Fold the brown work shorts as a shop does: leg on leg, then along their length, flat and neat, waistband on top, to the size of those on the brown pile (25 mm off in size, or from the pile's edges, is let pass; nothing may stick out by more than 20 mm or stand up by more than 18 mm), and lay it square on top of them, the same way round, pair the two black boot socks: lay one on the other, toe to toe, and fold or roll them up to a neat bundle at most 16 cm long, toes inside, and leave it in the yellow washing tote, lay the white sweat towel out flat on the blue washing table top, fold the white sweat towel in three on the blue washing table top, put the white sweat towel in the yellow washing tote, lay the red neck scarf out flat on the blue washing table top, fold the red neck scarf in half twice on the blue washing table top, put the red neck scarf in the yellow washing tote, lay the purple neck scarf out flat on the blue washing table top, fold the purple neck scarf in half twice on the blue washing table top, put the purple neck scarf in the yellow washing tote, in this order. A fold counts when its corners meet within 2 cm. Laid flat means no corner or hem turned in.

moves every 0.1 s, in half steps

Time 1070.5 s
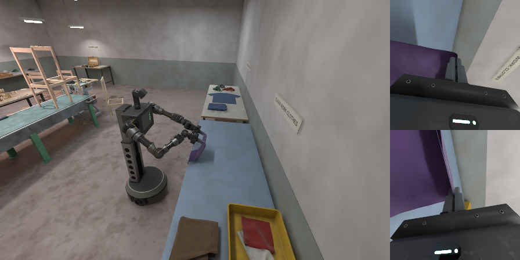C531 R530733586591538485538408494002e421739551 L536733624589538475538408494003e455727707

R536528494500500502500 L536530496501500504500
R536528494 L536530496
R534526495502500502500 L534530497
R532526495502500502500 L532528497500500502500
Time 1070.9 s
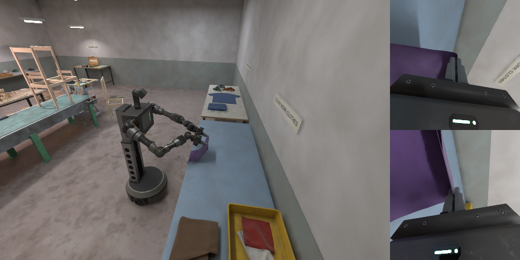C531 R537738585591539486539408494002e423737553 L543738623589539475539408494003e456726704

R529524493 L530526497
R525520494500500502500 L526520498
R519516495 L520518499500498502500
R514512498 L514514500
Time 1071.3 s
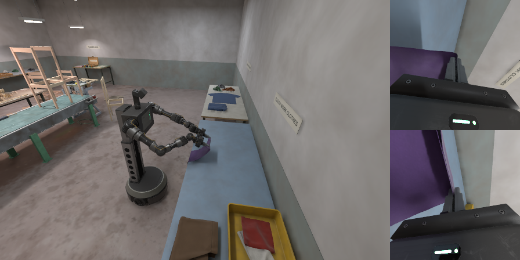C531 R542742584590540486540408494002e425736556 L548741622588540475540408493003e456724700

R508510499 L508510501
R504506499 L504506501
L502504502
hold
hold
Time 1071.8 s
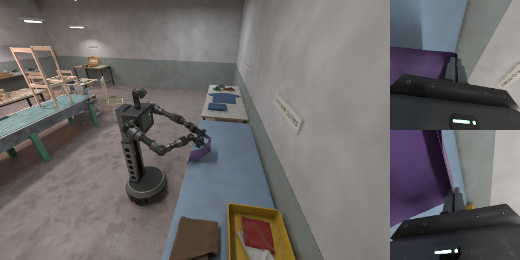C531 R543742584590540486540408494002e425736557 L549742622588540475540409494003e456724699

hold
R502500498
R502498498 L502500502
R504496499 L504498501
R506494499 L506496501
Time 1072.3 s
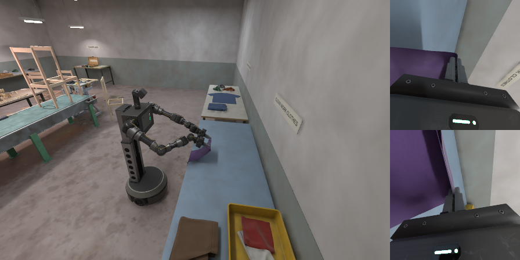C531 R543742584590540486540408494002e425735557 L549742622588540475540409494003e456724698

R510492498 L508494501
R512490496 L512490498
R514488496500502498500 L514488498500500498500
R514486498 L516486497
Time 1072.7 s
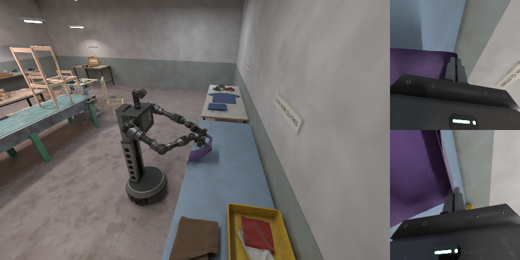C531 R546740583591540485539408494002e427733558 L552740621588540475539408494003e456722697

R516486497500500498500 L518484497500500498500
R518484497 L518484499500500498500
R518484497500500498500 L516486497
R516486497 L516486497500500498500
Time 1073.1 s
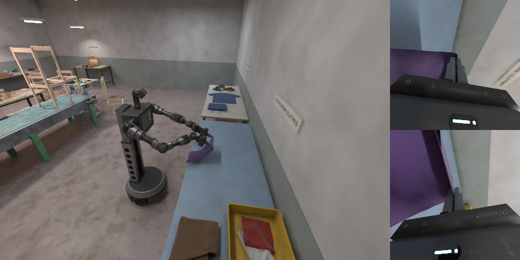C531 R550737583591539485538408494002e429730560 L556737620589539475538408494003e457719694

R514488498500500498500 L514486498
R512488498 L512490498
R510490498 L510492498500500498500
R508492499 L508492501
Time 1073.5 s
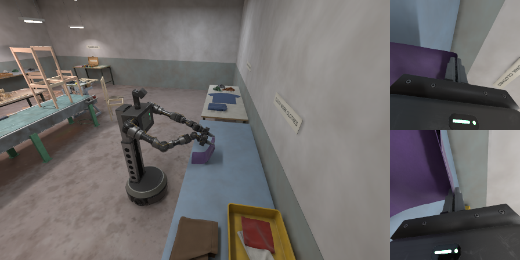C531 R552735582591538485538408494002e431728562 L558735620589537475537407494003e457717691

R504496499 L504494499
R502498500 L502496500
hold
hold
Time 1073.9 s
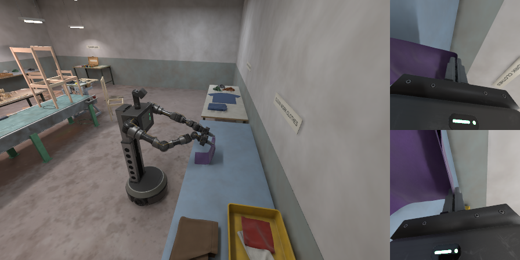C531 R553735582591538485538407494002e431727562 L559734620589537475537407494003e457716691

hold
hold
hold
hold
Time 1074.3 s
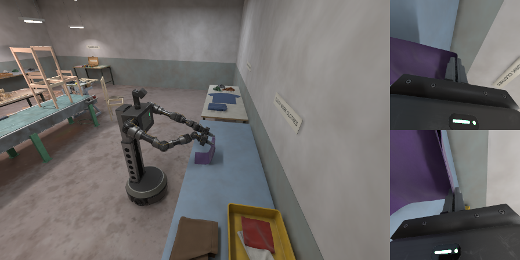C531 R553735583591538485538408494002e431727562 L559734620589537475537407494003e457716691

hold
R500498500
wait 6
R500502500 L500502500
R500506500 L500504500500498500500
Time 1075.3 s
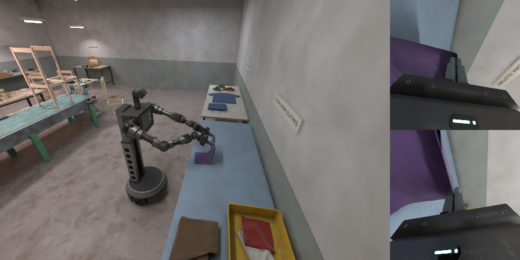C531 R553735583591538485538408494002e431727562 L559735620589537475537407494003e457716691

R500510498500498500500 L500510500500498502500
R502516498 L498516498500498502500
R501522496500496502500 L496522499500496502500
R502526498501494504500 L496526499500494502500
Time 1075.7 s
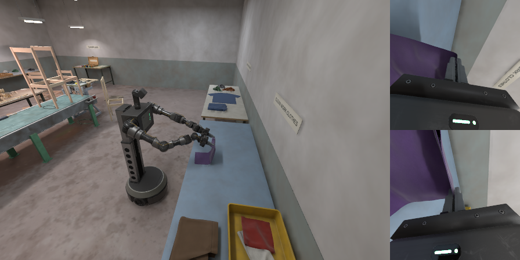C531 R553738582591538487538408495002e431728562 L558738620589538476538408495003e456717689

R501530496501494504500 L495532497501494504500
R501536496501494504500 L493536497501494504500
R499538496501494504500 L491538497501492504500
R499536496501494504500 L489536498501492504500
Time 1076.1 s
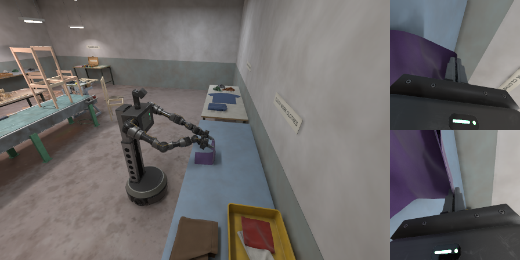C531 R553745581591541491541409496002e430730562 L557745619589541481541409496003e454719686

R495536497501494504500 L488536498501494506500
R494536499501494506500 L484536499501496506500
R488534500501496506500 L482534501501496506500
R484532501499496506500 L480534501499496506500
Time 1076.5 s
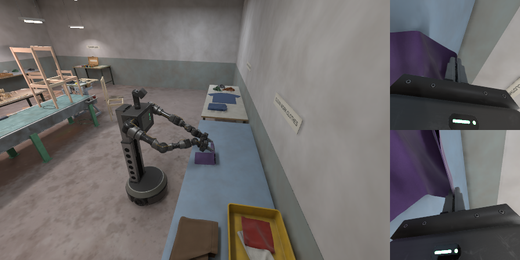C531 R552752581589544495544410497002e429732561 L554753619588544484544410497003e453722684

R480532501499496506500 L476532502499496506500
R478530501501496506500 L474530502501498506500
R476530502501498508500 L474530502501498508500
R476528500499498508500 L474528500501496508500
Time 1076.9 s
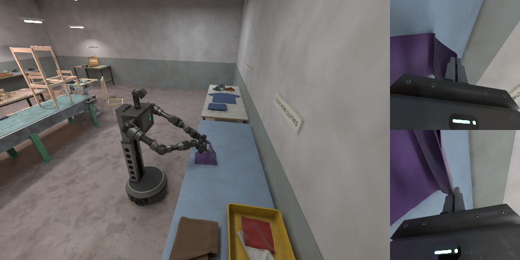C531 R548759581587548497548413498002e426736559 L549759619586548486548413498003e451727686

R474528502499498506500 L472528500499496508500
R474528500501498506500 L470526501499498506500
R472526500501498508500 L470526503501500506500
R470524501501498508500 L468526503501500508500
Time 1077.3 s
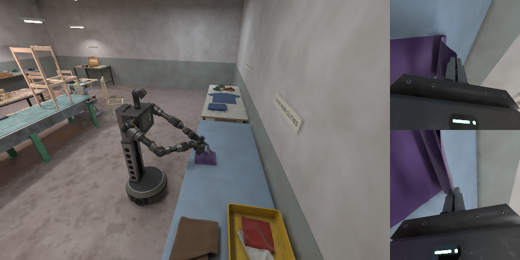C531 R542765581585553498553415499002e423739557 L543765619584552488553415499003e450731688

R470524501499500508500 L468524501499500508500
R468524501499500506500 L468524501499498506500
R468522501499498506500 L468522501501498506500
R468524501501498508500 L468524501501500508500
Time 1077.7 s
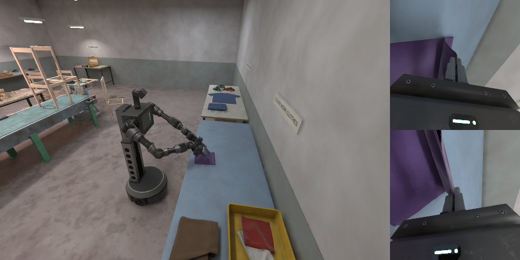C531 R536770582582557498557418499002e419744554 L536770619582556488557418499003e448736691

R468522501501498508500 L468524501501500508500
R468524501501500508500 L468524503499498508500
R470524501499500506500 L468522501499498506500
R468524501499500508500 L468524501499500508500
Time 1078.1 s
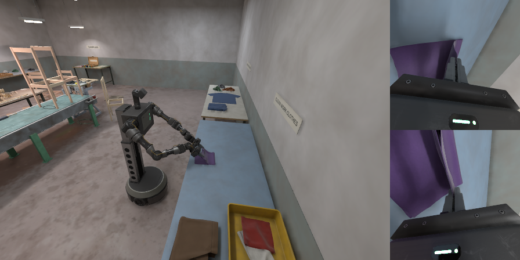C531 R529775582579561499561421499002e415747552 L530774620579561489561421500003e446740693

R468524501499500508500 L468526501501500508500
R470522501501500508500 L468524501501500508500
R468526501501500508500 L468526501501500508500
R470524501499500508500 L470524501499500508500
